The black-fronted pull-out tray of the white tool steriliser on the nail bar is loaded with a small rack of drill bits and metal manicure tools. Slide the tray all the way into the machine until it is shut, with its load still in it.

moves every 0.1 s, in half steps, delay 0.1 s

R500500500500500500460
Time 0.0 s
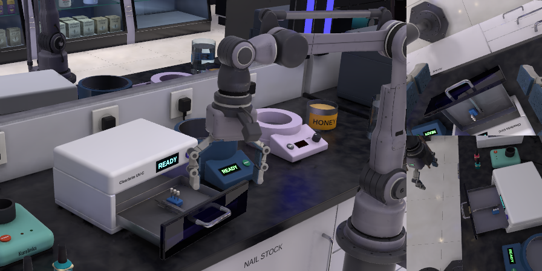C523 R517621493498600495405497468106

R506510513501506506460
R515526535501516517460
R522536549500522524460
R522538556500526526460
R523536558501528528460
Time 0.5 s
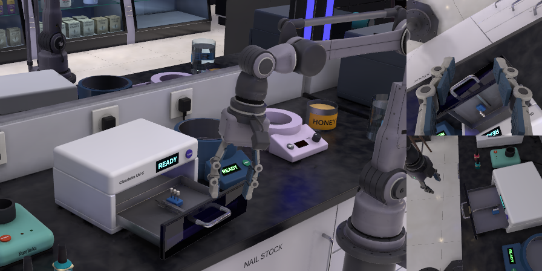C523 R521628503482598496403482482039

R526536559501526528461
R525538557500526526500
R523538558500526526500
R523538558503526527500
R525538557503526527500
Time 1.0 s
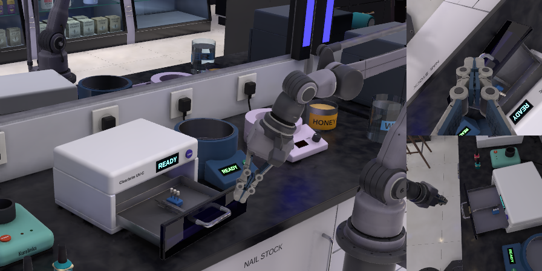C523 R527638519457590504410457506000

R525538557501526528500
R523540558500526526500
R522542556500526526500
R523540551502526525500
R520538546502524523500
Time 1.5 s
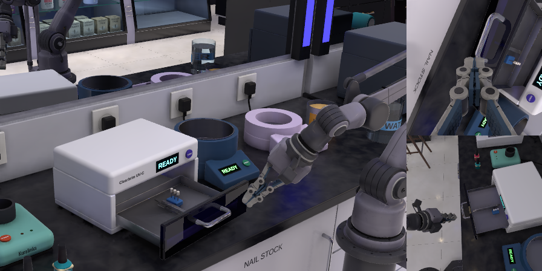C523 R534649534439577518427436526000

R515534539500520520500
R512524527499514513500
R506510513501506506500
hold
hold
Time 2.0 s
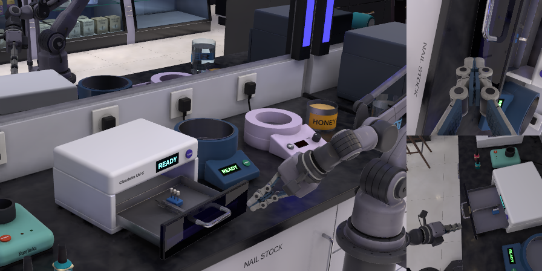C523 R536655540433570524438429533000

R496502502
R478514519
R457524536
R454524540501500502500
R459520536502500504500
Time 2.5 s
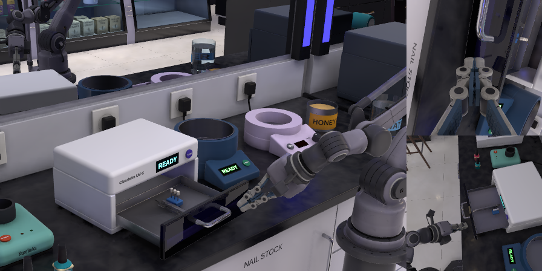C523 R529659546433570525438428533000

R457512536
R449504544502500504500
R438500553502500504500
R431498561502500504500
R427498563502502505500
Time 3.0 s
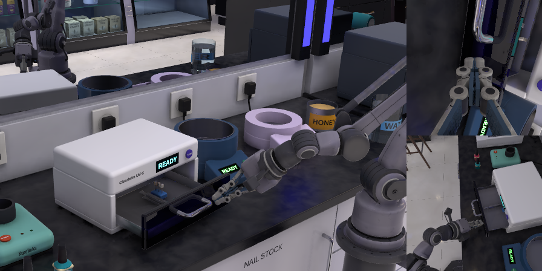C523 R514660559430567525440426532000

R431498561504502505500
R445500548503500503500
R461500535502500504500
R475500522
R483500516
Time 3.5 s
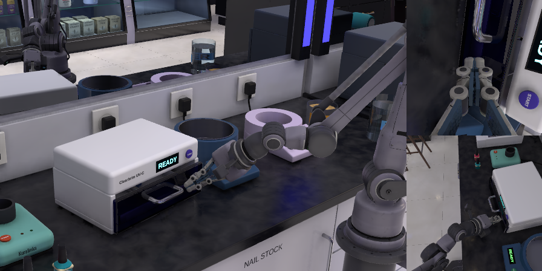C523 R501660570428565526443424531000

R486498513
hold
R491500504
hold
R494500501
R510492487
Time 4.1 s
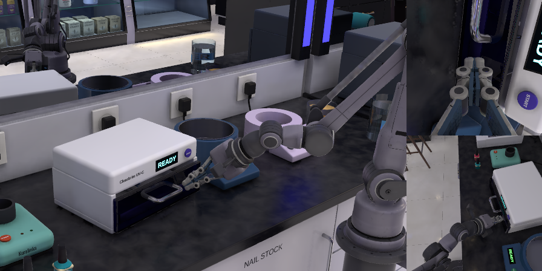C523 R501660571429565527443424531000

R529482472
R544462461
R548442459500500500540
R544428465500500500540
R535418471501500502540
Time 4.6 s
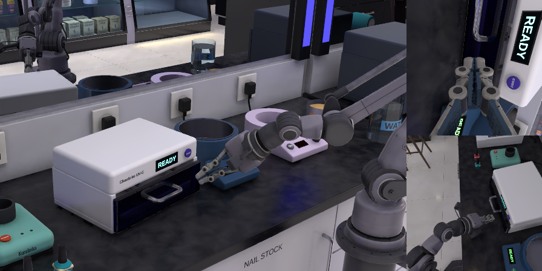C523 R511648563429565527443424531018

R525422478501500502540
R516440486500500500540
R507464495500500500540
R502484499501500502530
hold
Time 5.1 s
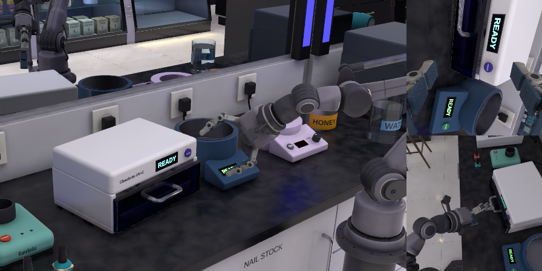C523 R515634559428564527443424531103

hold
hold
hold
hold
hold
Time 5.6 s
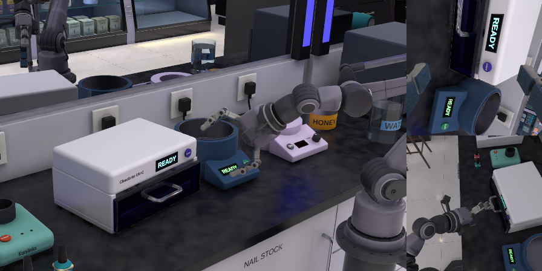C523 R515634559428564527443423531106

hold
hold
hold
hold
hold
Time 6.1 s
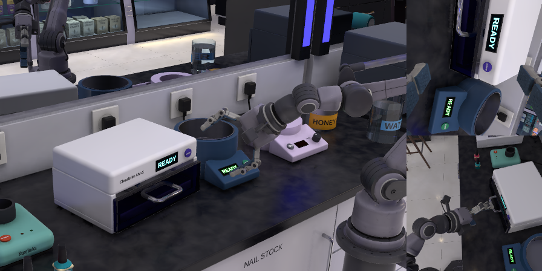C523 R515634559428564527443423531106

done
